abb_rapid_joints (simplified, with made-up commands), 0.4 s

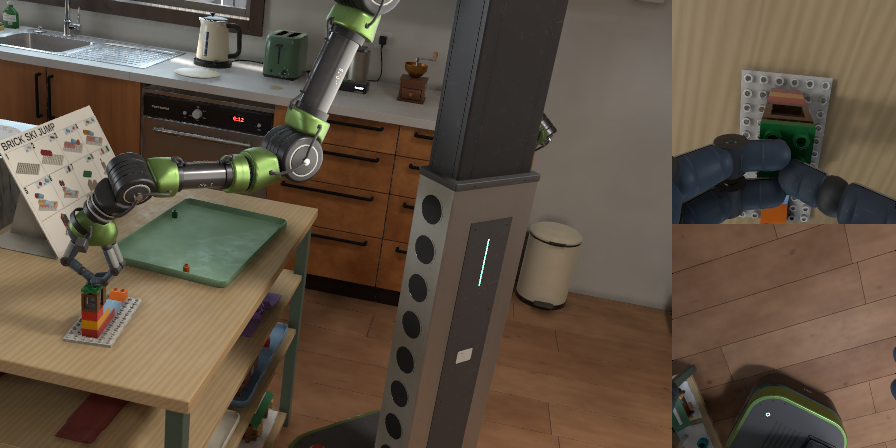R joints 67 4 89 40 -96 81, 307 -570 99, 4 -6 -100, -83 -56 0, 126, tips 0 -75 146, 12 74 147, -12 74 147. L joints 92 16 77 27 -63 135, 110 757 117, 0 0 -100, 61 80 0, 0, tips 0 6 129, 12 -6 130, -12 -6 130. Torso joints 771. Base. Camera -1173 1130 814, 75 -54 -38, -54 -83 12
T_ROB_R: MoveAbsJ [67.1,4.0,89.0,40.2,-96.1,80.9], v10, fine, tool0;
T_ROB_R: g_MoveTo 126.1;
T_ROB_R: Set_thumb [0.0,-74.8,145.6];
T_ROB_R: Set_index [11.5,73.6,146.7];
T_ROB_R: Set_middle [-11.5,73.6,146.7];
T_ROB_L: MoveAbsJ [91.8,15.5,77.2,27.4,-62.5,134.9], v10, fine, tool0;
T_ROB_L: g_MoveTo 0.0;
T_ROB_L: Set_thumb [0.0,6.0,128.8];
T_ROB_L: Set_index [11.5,-5.5,130.2];
T_ROB_L: Set_middle [-11.5,-5.5,130.2];
Set_torso [771.1];
Set_base [0.0,0.0,0.0];

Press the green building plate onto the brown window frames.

T_ROB_R: MoveAbsJ [67.0,3.8,89.2,40.1,-96.1,81.0], v10, fine, tool0;
T_ROB_L: MoveAbsJ [91.7,15.8,74.3,28.0,-60.2,133.6], v30, fine, tool0;
T_ROB_L: Set_thumb [0.0,3.2,127.4];
T_ROB_L: Set_index [11.5,-3.7,129.0];
T_ROB_L: Set_middle [-11.5,-3.7,129.0];
